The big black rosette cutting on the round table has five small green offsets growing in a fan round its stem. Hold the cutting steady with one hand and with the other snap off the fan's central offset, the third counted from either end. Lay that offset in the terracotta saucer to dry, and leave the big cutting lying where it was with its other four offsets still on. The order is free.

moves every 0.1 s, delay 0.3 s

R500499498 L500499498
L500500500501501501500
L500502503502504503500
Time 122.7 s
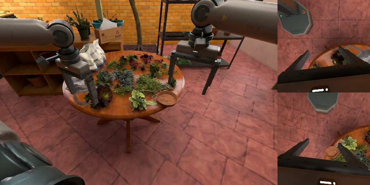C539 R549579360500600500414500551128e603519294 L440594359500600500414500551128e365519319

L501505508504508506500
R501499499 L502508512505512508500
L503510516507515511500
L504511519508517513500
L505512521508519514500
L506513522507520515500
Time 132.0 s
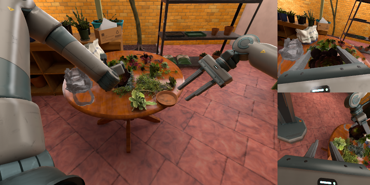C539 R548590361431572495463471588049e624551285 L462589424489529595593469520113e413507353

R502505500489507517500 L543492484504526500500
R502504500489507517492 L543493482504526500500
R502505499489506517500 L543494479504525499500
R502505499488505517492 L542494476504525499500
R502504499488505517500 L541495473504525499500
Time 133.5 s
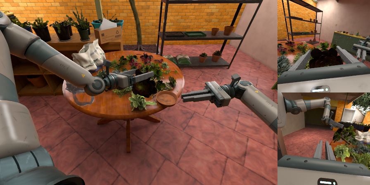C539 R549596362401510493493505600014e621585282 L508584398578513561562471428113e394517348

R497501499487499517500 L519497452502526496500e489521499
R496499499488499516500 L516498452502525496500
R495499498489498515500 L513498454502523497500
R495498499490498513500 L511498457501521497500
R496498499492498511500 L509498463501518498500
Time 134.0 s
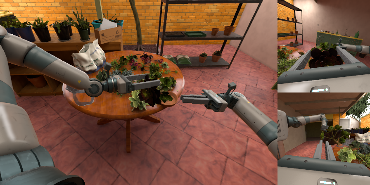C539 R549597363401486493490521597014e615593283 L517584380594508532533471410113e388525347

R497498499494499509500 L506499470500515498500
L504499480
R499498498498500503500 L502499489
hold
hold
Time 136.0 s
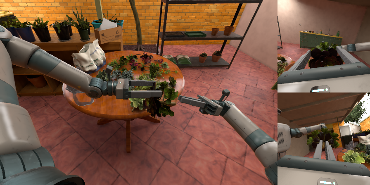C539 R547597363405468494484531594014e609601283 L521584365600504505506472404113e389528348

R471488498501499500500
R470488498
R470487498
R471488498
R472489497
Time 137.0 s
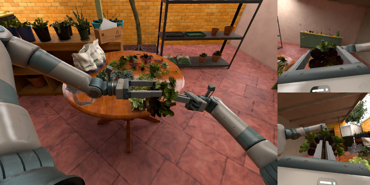C539 R527590362405468493483531594014e607603283 L521584365600504505506472404113e389528348

Re498499502
hold
R500498498500500501495
hold
R500499498500500500497
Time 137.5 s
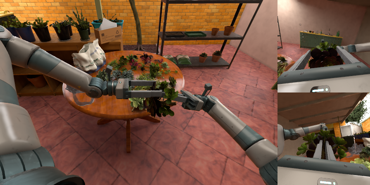C539 R524589362405468493483531594014e606603284 L521583365600504505506472404113e389528348

R500499498500500500500
hold
hold
R500497498500500500497
R501495499
R501493500
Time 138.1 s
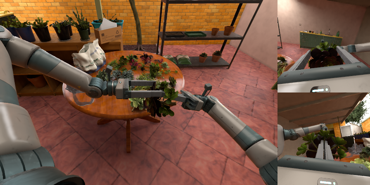C539 R523589362406468493483531594004e606603284 L521583364600504505506472404113e389528348

R502491501
R502488502
R503486503
R503484503
R503481504 L499504497500501502500
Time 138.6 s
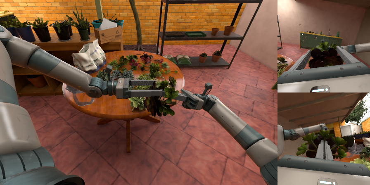C539 R524588362405469493483531593004e607602284 L522582365600503505506472404113e389528348

R504479505 L499506496
R503485504
R503488503
R502490502
hold
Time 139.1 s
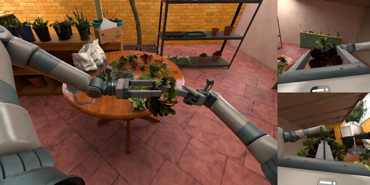C539 R525582364406468493483531593004e607600285 L521583365600504505506472404113e389528348

R501496499
hold
hold
hold
R504494500
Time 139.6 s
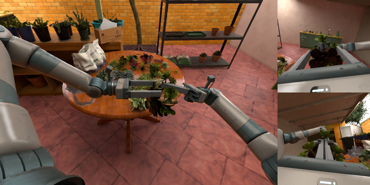C539 R525579365406468493483531593004e607598286 L521583365600504505505472404113e389528348

R508489502
R513484506500500499500 L500498499
R516481509500501498500 L500498500500499500500
R517483514499502494500 L498498504500496501500
R516488518497503491500 L495499508500493501500
R514497522496505486500 L491499515499488502500
R511505525495507483500 L487499521499484503500
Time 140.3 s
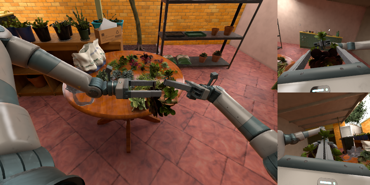C539 R528576367405469493483531593004e608595287 L521583365600504505506472404113e389528348

R509512527494508480500 L483499527498480503500
R508517528493509478500 L480499530498478504500
R508521528493510477500 L477501532497476504500
R509523528493510477500e502464508 L475500533497475504500e506477498
R509524527493511477500 L473501533497474504500e513470502
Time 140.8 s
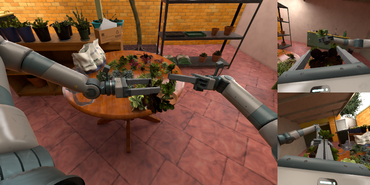C539 R533575376401485501495538592004e610584290 L518583371598506520521471407113e383531344

R509525526493511477500 L471501534497474505500
R509526526493511477500 L469501533497473505500
R510526525494511477500 L467501532496473504500
R510527524494512477500 L465501530496473504500
R510528523494512477500 L465501528496474503500
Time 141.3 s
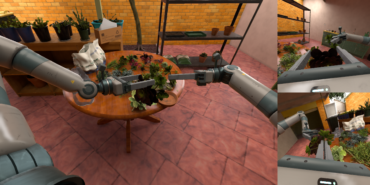C539 R536584387402516513519545587004e612571293 L508584384586513550551470420113e383524342

R509528522494512478500 L464500527496474503500
R510528521494512478500 L464500525496474502500e524481508
R510529520494513478500 L463501524496473502500
R511529519495513478500 L462501522496473501500
R511529518495514478500 L462501520495473501500
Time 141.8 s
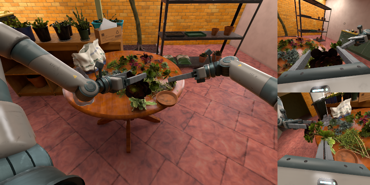C539 R540596397414545524545542579004e610560296 L495585396563520575577470444113e390514344

R511530517495514478500 L461502519495474500500
R511530515495514478500 L461502517495474500500
R510531514496514478500 L460503516496474500500
R511530513497514479500 L460504514496474500500
R511531512497514479500 L460505512495474500500
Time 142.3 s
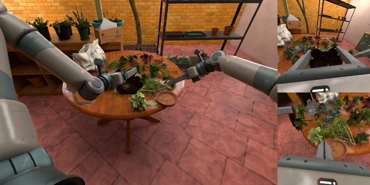C539 R543607405436570533568532566004e603550299 L480586405533527591592469476113e398508346

R510528510497513480500 L461506510495474499500
R509526508497512481500 L461508508495474499500
R507520506498510484500 L461510506496474498500
R506516504499508488500 L462512504496474498500
L462514503496474498500
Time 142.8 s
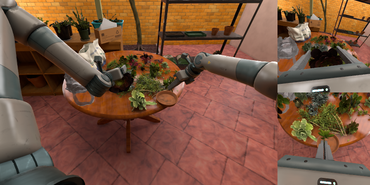C539 R547620411464586538585513550004e592544304 L465589411500533594594469511113e404506349

R503504499500503496500 L463515502496474498500
L464518500496474498500
L465521499496474497500
L466524498496474497500
L467527497496474496500
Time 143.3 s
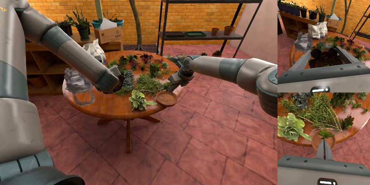C539 R549627413482590539591501541004e583542307 L450594414469539587584468544113e410508353

L470528495497476496500
L473528495497478496500
L478524495498482497500
L483519495498486498500
L489512496499491499500
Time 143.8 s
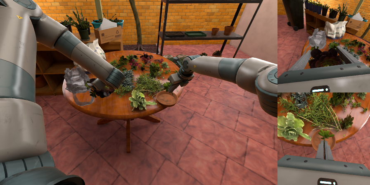C539 R549627413483591539591500541004e583542307 L436604414443545569562469572113e414514357

L495505497
hold
hold
hold
R500505498 L500503499501500500500
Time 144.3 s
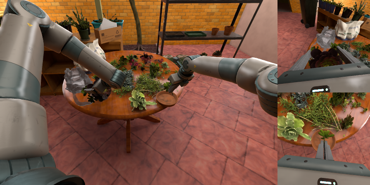C539 R549627413483591539591500541004e583542307 L430612412433549556547469583113e416519360

R500512498 L500509499
R500522498 L500516499
R500528499 L501522499
R500532499 L501524499
R500531499e495534502 L501524498e509512508
R500527498 L500520498e507516507
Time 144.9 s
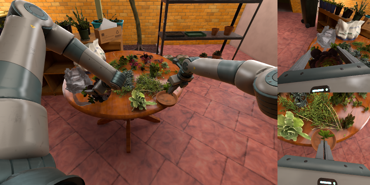C539 R549630413483591538591500541004e582544307 L430614413433548556546469583113e417520361

R501521498 L500516498
R501515497 L500511498
R500509497 L500506499
R500504498 L501503499
R500501498
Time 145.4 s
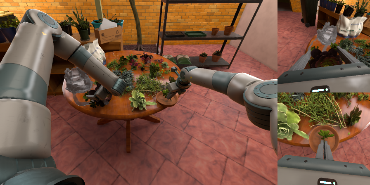C539 R549642413483591538591500541004e581554308 L430623412433548556546469583113e420526363

hold
hold
hold
R500499498500500500520 L500499499500500500515
hold
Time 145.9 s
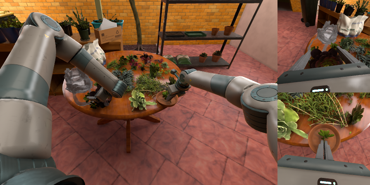C539 R549644413483591539591500541004e581556308 L430626413433548556546468583113e421528364

hold
R500498498
R501496497 L501497497
R501492496 L504495495
R503485494 L509492491
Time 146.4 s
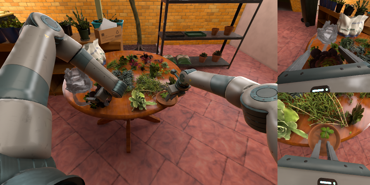C539 R549645413483591538591500541024e581556308 L430626413433548556546468583128e421528364

R503478491 L514488487
R504470490 L520484482
R504463488 L525480477
R504455489 L529478475
R504449490 L530477473
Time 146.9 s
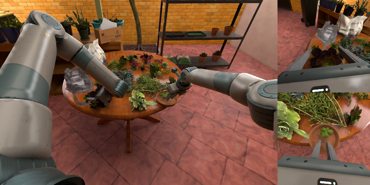C539 R550640411483591539591500541024e583553307 L432624410433548556546468583128e422527364

R503449491 L528478475
R503455492 L524481479e518492501
R502466494 L517486484e512496501
hold
hold
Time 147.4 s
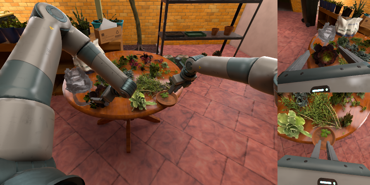C539 R551623408483591539591500541024e589539305 L443616401433548556547468583128e429522365

hold
hold
hold
hold
hold
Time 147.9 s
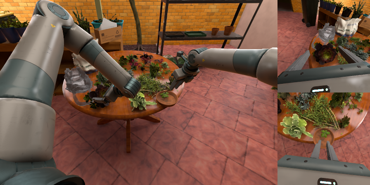C539 R551617408483591538591500541024e590533303 L446613399433548556546468583128e432520365

hold
hold
hold
hold
hold
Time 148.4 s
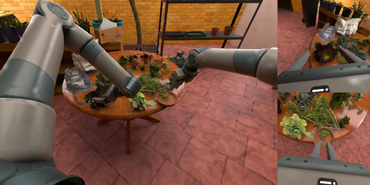C539 R552617408483591538591500541024e590533303 L446613399433548556546468583128e432520365

done
